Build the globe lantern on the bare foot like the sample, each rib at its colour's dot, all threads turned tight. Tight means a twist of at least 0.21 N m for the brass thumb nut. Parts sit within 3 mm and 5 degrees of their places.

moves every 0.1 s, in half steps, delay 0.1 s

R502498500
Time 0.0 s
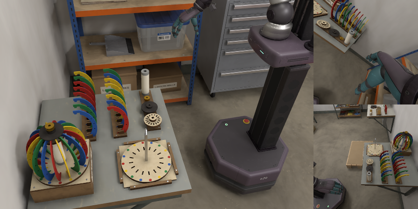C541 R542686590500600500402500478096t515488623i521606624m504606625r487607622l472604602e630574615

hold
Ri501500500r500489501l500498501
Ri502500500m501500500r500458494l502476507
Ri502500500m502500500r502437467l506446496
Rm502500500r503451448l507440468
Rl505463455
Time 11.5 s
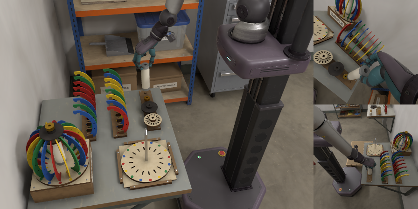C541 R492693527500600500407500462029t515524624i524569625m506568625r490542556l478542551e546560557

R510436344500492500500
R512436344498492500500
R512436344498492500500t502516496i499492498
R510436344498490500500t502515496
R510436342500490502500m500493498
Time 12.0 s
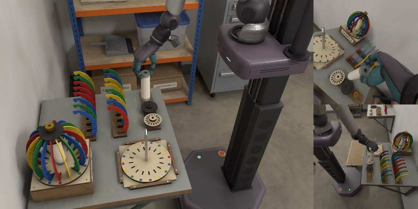C541 R493679493500600500410500457029t515524624i524569625m506568625r490543556l478542551e539544525

R510436342500490502500
R510436342498490502500
R510436344498492500500
R509438350498492500500
R510440358
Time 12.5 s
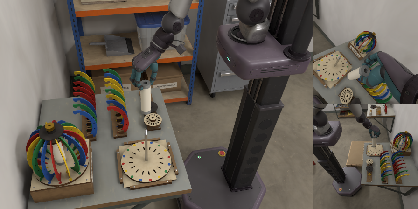C541 R495666459500600499413499451029t515524624i524569625m506568625r490543556l478542551e548534498

R510454382
R508468408500496502500
R507490440
R503504466
R502512486
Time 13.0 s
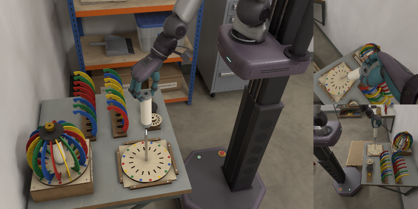C541 R496657434499600499414499448029t515524624i524569625m506568625r490543556l478542551e559532479

R501512496
R502508500
hold
hold
hold
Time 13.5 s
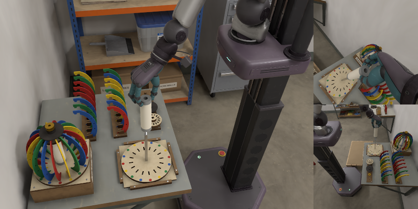C541 R496659432499600499415499448029t515524624i524569625m506568625r490543556l478542551e557533477

hold
hold
R503498507
R503498509
hold
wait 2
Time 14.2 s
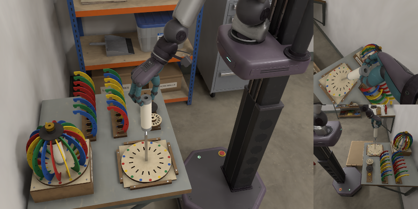C541 R496659433499600499415499448029t515524624i524569625m506568625r490543556l478542551e557533477

R500504502
R500508502502500500500
R500516502
R502522502
R501526504
R501528504
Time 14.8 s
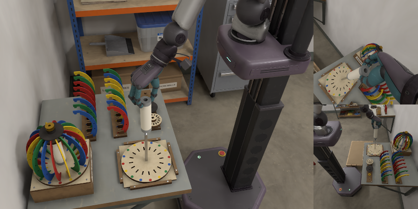C541 R496662433499600500415499448029t515524624i524569625m506568625r490543556l478542551e555535475

R501524504
R502518502
hold
hold
hold
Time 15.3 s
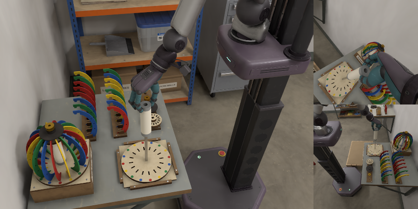C541 R495667433499600500415499448029t515524624i524569625m506568625r490543556l478542551e551537474

hold
R502500502
R501502504500500502500
R503504505
R503506505
R504508503
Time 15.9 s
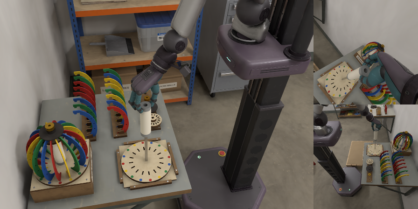C541 R495668433498600500415499448029t515524624i524569625m506568625r490543556l478542551e551538474

R502508502
R502508502
R502508502
hold
hold
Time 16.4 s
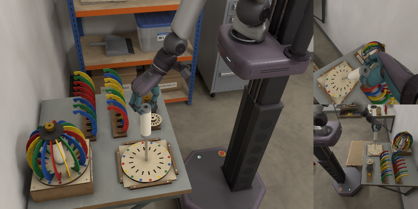C541 R496670433498600500415499448029t515524624i524569625m506568625r490543556l478542551e549539473

hold
R502522502
R502548502
R502582502
R500600502
R501612504
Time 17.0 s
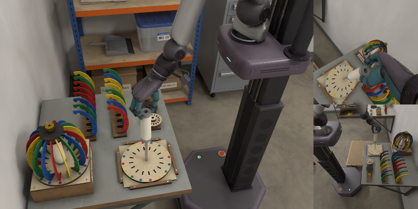C541 R496677433498600500415499448029t515524624i524569625m506568625r490543556l478542551e543544470

R501616504
R504608503
R504596503
R502572502
R502550502t501516496m499492497
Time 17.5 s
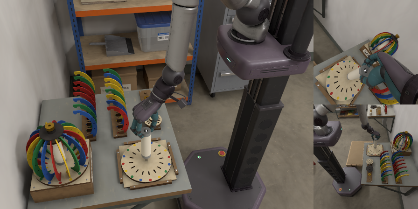C541 R495701433498600500415499448029t515524624i524569625m506568625r490543556l478542551e527563463

R502526502
hold
hold
hold
Rt500508499i499496499m500496499
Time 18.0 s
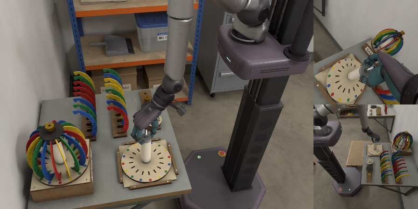C541 R496708433498600500415498448029t515524624i524569625m505568625r490543556l478542551e524569461

Rt499500500i500499500m500499500
R502496502t500498500i500502500m500502500
R501492504t500496500i500504500m500504500
R502468512t500491500i500511500m500511500r500499502l500499501
R504446529t500491500i500510500m500511500r500496503l501497503
R507440570t500494500i500506500m501507500r500499505l501498505
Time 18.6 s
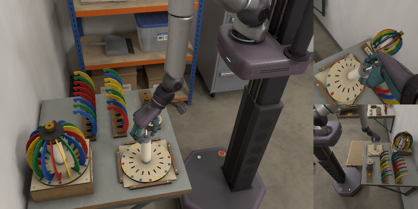C541 R495705434498600500415498448045t515517625i524577626m506576625r490542557l478541552e524568462

R513452611500498500500t500498500r500499503l500499503
R516466644500496498500r500500502l500500502
R517474654500494498500r499501504l500500502
R518484659500494498500r499501504
R519502655500494498500
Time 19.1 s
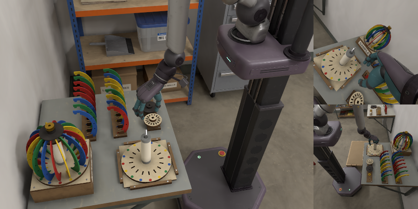C541 R498696459498600500416499446052t515513624i524580625m506581625r490541563l478539557e523558482

R519536642500494498500r500500501l501500502
R517574624498494498500r500499501
R511612589498494498500e430618584
R508634556l500500501e429642554
R504636525500496500500r500499501
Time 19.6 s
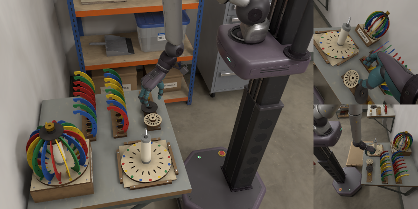C541 R501709486500600500418500442052t515513624i524580625m506581625r490541565l479539559e514567507

R505622509
R504592503
R504562501
R502536500
R502522500
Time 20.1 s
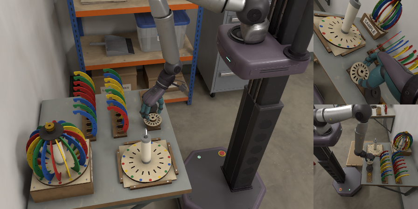C541 R502731488500600500419500441052t515513624i524580625m506581625r490540566l478539559e504593510

R502512500
hold
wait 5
R500498498
hold
hold
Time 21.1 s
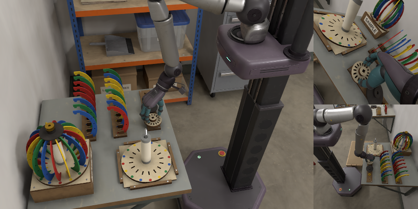C541 R502733488500600500419500441052t515513624i524580625m506581625r490540566l478539559e504596510

hold
R502504500t500506500i500494500m500494500
R502508502t500512500i500488500m500488500
Rt500512500i500488500m500488500
R502504502t500511500i500494500
Rt500504500i500495500m500495500
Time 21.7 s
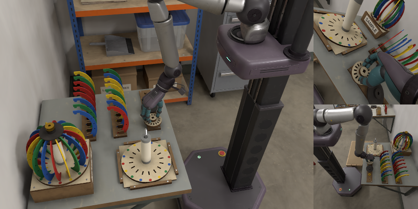C541 R501734487500600500419500441032t515523625i524570626m506570625r490540566l478539559e503597510

Rt501503499i499496499m500497499
Rt502515495i498491497m499491496r500500498l500500498
Rt503526491i498487496m499488495r500500497l501500497
Rt502525492i499489497m500490496
Ri499487497m500489496r500500497l501501497
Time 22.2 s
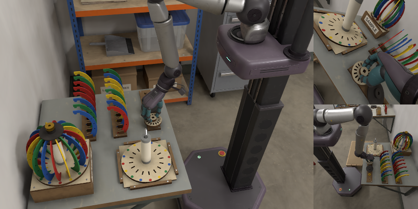C541 R502735488500600500419500441024t516527624i523566625m506566625r490540564l478539558e503598510

Rr500500497
Rt501523492i498488496l500501498
Rt501521494i498489497m500490497r500500497l500500498
Rt501519494i498490497m500491497l500501498
Rt501518495i498491497r500501497l500501498
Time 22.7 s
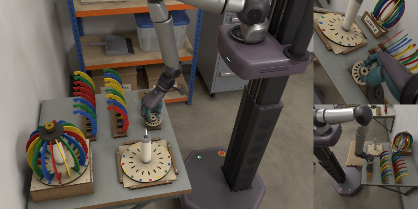C541 R502735488500600500419500441024t515527624i524566625m506566625r490540560l479540554e503598510

R502498500t501516496i499492498m499492498l500501498
R502490500t501515496m500493498r500501498
R502482500t501515496r500501499l500501499
R502466500t501514496i498493498m500493497r500501499
R502452500r500501499
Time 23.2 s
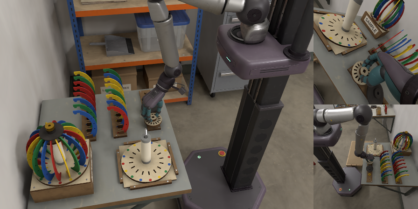C541 R502733487500600500419500441024t515526624i524566625m507566625r490541557l478542551e504596510

R502430500r500501499
R500410498t501515496i499492498r500501499
R500386488500506500500t501517495i499491497m500492497
R498368473500512500500t501518495
R498364447498518500500
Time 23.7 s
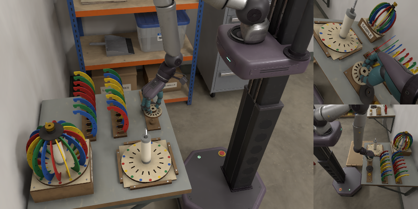C541 R501718487500600500419500442024t515526624i524566625m506566625r490542556l478542551e508580510

R496372420498520500500t502519495
R492396392498522500500
R490418371500524500500m499491497
R488442354500524500500
R487454348500524500500
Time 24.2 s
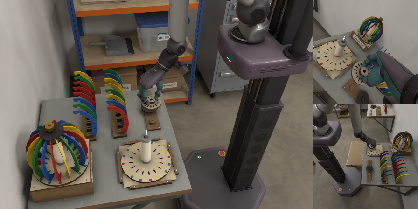C541 R499693469500600499411499455024t515527624i524566625m506566625r490543556l478542551e524554493

R488464354498520500500
R488470367498518500500
R492482394
R496494422500508502500
R497506455
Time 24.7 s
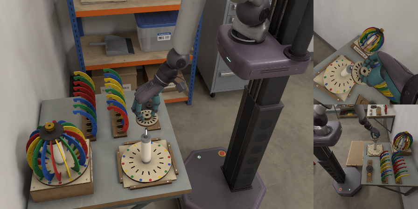C541 R496685439500600499405500468024t515527624i524566625m506566625r490543556l478542551e540549466

R497514477t501518495m500492497
R499514494
R500512500
hold
hold
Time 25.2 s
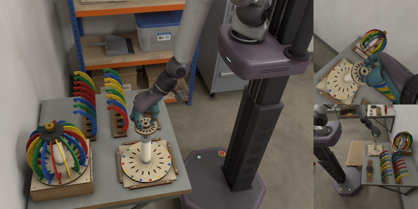C541 R495687432499600499405499470024t515527624i524566625m506566625r490543556l478542551e541552459

hold
hold
hold
R503500505
hold
hold
R501498504
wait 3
R502500502500498500500
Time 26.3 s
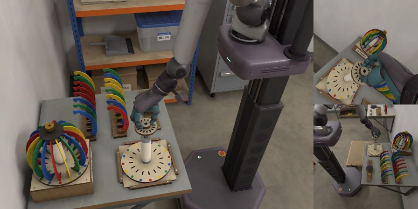C541 R496688433499600499405499470024t515527624i524566625m506566625r490543556l478542551e541552459

R502504502502496500500
R502508502t500518495
R502510502
R502512502500498500500
R502512502
R502512502
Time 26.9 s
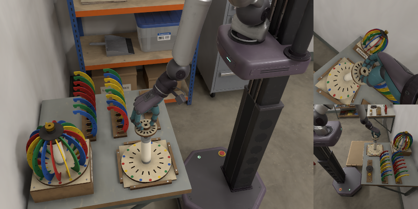C541 R496690433499600500405499468024t514527624i524566625m506566625r490543556l478542551e540553458

R502512502
R502512502
R502512502
R500512502
R502512502
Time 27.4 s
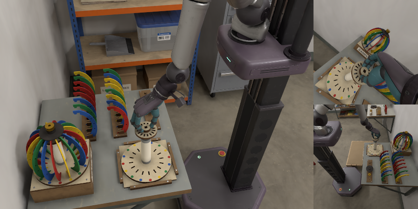C541 R496693433499600500405499468024t514527624i524566625m506566625r490543556l478542551e537556458

R502512502
R502512502
R502512502
R501512504
R501512504
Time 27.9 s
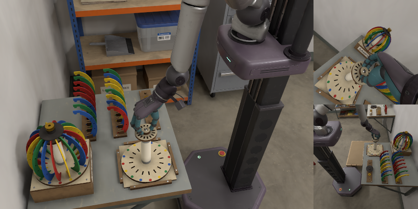C541 R496696433499600500405499468024t514527624i524566625m506566625r490543556l478542551e535558457

R501512504
R502512502
R502514502
R502514502
R502514502
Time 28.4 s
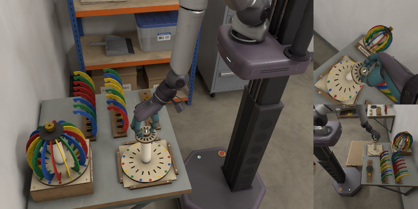C541 R496699433499600500405499468024t514527624i524566625m506566625r490543556l478542551e533561456

R502510502
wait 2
Rt501513497i499493499m500493498
R501498504t500505499i500498499m500498499
Rt500499500i500501500m500501500
R501496504t500497500i500503500m500503500
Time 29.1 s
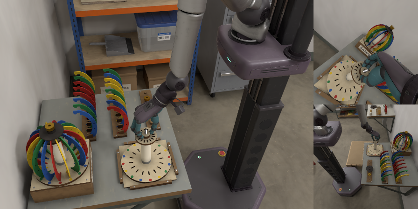C541 R496701433499600500405499468025t514526624i524566625m506566625r490543556l478542551e532563456

R502488502t500495500i500505500m500505500
R504478503t500493500i500508500m500508500r500500503l501498503
R504468501t501495500r500499504l500499503
R502464502i500503500r500498507l500499504
R502472502r500499504l500499502
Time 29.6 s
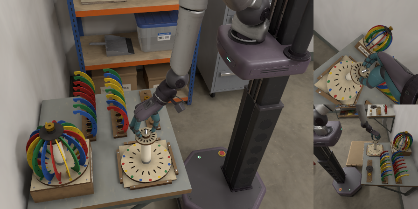C541 R496698433499600500405499468041t514519624i524575625m506575625r490542558l478541553e534560457

Rm501500500r500500504l500500502
Rr500500502l501499504
Rr500500502l501499503
Rr500500502l501499503
R499498504500498502500t500506500i500495500m500494500r500499502
